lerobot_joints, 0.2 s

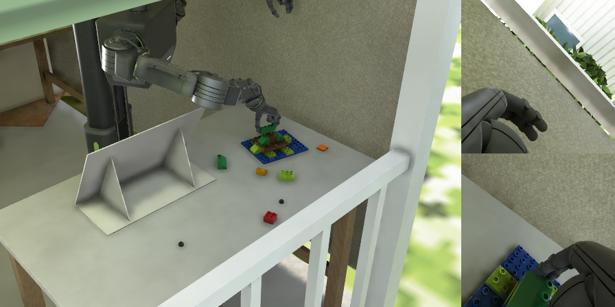R joints 82 13 -112 96 43 -43 61, 471 90 73, 0 0 -100, 68 73 0, 58, tips 12 6 105, 19 77 107, 5 76 105, -8 36 47, -18 35 43. L joints 43 108 -31 128 83 -28 27, 468 340 414, 48 -13 -87, -83 23 -50, 37, tips 12 -15 104, 20 -65 105, 5 -64 105, -8 -34 55, -18 -32 50. Torso joints 764. Base. Camera 806 -1604 1077, -22 81 -55, 96 27 0
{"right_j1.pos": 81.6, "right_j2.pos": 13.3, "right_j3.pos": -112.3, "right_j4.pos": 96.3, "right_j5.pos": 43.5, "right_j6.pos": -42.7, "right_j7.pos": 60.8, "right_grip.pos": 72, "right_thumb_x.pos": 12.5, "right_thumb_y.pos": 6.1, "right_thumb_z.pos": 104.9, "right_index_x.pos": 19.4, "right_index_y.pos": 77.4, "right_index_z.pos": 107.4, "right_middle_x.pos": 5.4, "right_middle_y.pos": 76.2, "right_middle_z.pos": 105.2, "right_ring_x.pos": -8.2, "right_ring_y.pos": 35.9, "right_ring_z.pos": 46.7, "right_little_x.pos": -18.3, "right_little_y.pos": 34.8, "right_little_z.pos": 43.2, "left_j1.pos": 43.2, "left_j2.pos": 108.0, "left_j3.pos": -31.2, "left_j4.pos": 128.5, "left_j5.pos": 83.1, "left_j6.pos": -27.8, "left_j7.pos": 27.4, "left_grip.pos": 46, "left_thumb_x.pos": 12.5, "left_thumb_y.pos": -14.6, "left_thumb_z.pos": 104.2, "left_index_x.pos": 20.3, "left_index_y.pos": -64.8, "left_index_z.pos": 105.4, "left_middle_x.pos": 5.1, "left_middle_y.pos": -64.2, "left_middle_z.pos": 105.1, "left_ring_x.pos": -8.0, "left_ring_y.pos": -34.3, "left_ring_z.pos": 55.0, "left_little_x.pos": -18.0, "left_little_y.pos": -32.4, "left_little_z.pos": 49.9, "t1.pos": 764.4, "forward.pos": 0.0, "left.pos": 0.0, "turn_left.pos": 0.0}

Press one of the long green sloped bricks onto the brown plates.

{"right_j1.pos": 81.4, "right_j2.pos": 13.6, "right_j3.pos": -112.0, "right_j4.pos": 96.7, "right_j5.pos": 42.1, "right_j6.pos": -44.3, "right_j7.pos": 62.3, "right_grip.pos": 54, "right_thumb_x.pos": 13.7, "right_thumb_y.pos": 37.5, "right_thumb_z.pos": 99.3, "right_index_x.pos": 18.7, "right_index_y.pos": 67.4, "right_index_z.pos": 108.4, "right_middle_x.pos": 5.0, "right_middle_y.pos": 54.9, "right_middle_z.pos": 101.1, "right_ring_x.pos": -8.2, "right_ring_y.pos": 36.0, "right_ring_z.pos": 46.4, "right_little_x.pos": -17.7, "right_little_y.pos": 34.1, "right_little_z.pos": 43.9, "left_j1.pos": 43.2, "left_j2.pos": 108.0, "left_j3.pos": -31.2, "left_j4.pos": 128.5, "left_j5.pos": 83.1, "left_j6.pos": -27.8, "left_j7.pos": 27.5, "left_grip.pos": 47, "left_thumb_x.pos": 12.5, "left_thumb_y.pos": -13.8, "left_thumb_z.pos": 104.2, "left_index_x.pos": 20.3, "left_index_y.pos": -64.6, "left_index_z.pos": 105.4, "left_middle_x.pos": 5.1, "left_middle_y.pos": -64.2, "left_middle_z.pos": 105.1, "left_ring_x.pos": -8.0, "left_ring_y.pos": -34.3, "left_ring_z.pos": 55.1, "left_little_x.pos": -17.9, "left_little_y.pos": -32.4, "left_little_z.pos": 49.9, "t1.pos": 764.4, "forward.pos": -0.1, "left.pos": 0.1, "turn_left.pos": 0.0}
